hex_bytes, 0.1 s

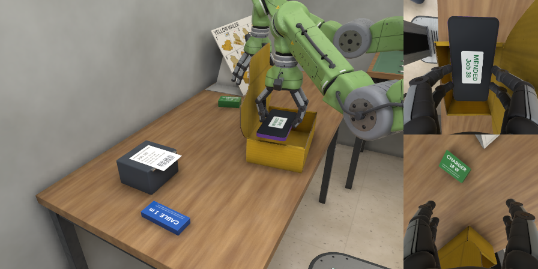R 173 376 1088, -7 100 4, 93 5 37, 126, tips 18 -74 147, 18 74 147, -18 74 147, -18 -74 147. L 198 387 774, -1 100 -1, -90 -1 44, 70, tips 18 45 147, 18 -41 147, -18 -41 146, -18 45 147. Base. Camera 512, -2 48 87, 100 5 0

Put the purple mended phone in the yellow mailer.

8008008008008008000008008008008008008008008008008008008006D88097FF80B802801909800800800800800800800800800800800800800800800
